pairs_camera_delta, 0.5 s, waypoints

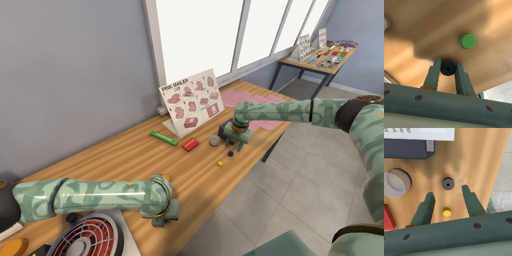R 200 91 667, 0 74 68, 84 37 -40, 50. L -98 323 492, 0 74 67, 100 4 -4, 26. Base. Camera 1385, 0 -74 -67

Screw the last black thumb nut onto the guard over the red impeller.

R: rotation rx=+0.1 ry=+0.1 rz=+0.1 | L: position x=+0 y=-10 z=-10 grip=-10 | base forward=+0 left=+0 turn_left=+0.0
